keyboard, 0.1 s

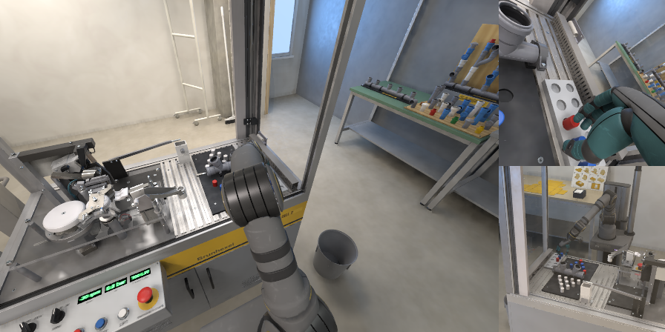R 47 561 602, 1 100 0, 52 -1 85, 25, tips 12 20 104, 18 58 105, 3 58 105. Base. Camera 619, 0 65 76, 100 0 0

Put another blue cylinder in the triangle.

> d7 f5 s1
